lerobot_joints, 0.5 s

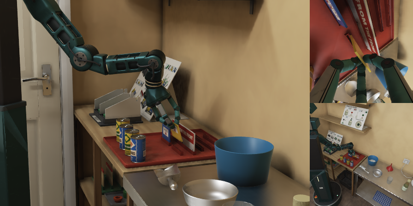R joints 73 33 65 13 -105 23, 257 -510 105, 11 -49 -86, -13 -87 48, 0, tips 0 -5 151, 11 6 152, -7 4 152. Torso joints 821. Base. Camera -1314 -1400 587, 83 51 -22, 52 -85 1
{"j1.pos": 72.6, "j2.pos": 32.9, "j3.pos": 65.0, "j4.pos": 12.6, "j5.pos": -104.6, "j6.pos": 22.6, "grip.pos": 0, "thumb_x.pos": 0.0, "thumb_y.pos": -5.4, "thumb_z.pos": 151.1, "index_x.pos": 10.8, "index_y.pos": 6.2, "index_z.pos": 152.4, "middle_x.pos": -6.6, "middle_y.pos": 3.8, "middle_z.pos": 152.1, "t1.pos": 821.4, "forward.pos": 0.0, "left.pos": 0.0, "turn_left.pos": 0.0}

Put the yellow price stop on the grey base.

{"j1.pos": 60.4, "j2.pos": 14.9, "j3.pos": 98.0, "j4.pos": 16.6, "j5.pos": -113.1, "j6.pos": 46.0, "grip.pos": 0, "thumb_x.pos": 0.0, "thumb_y.pos": 5.0, "thumb_z.pos": 144.9, "index_x.pos": -6.0, "index_y.pos": -3.9, "index_z.pos": 141.8, "middle_x.pos": 9.0, "middle_y.pos": -5.4, "middle_z.pos": 141.5, "t1.pos": 821.4, "forward.pos": -0.3, "left.pos": 0.0, "turn_left.pos": 0.0}
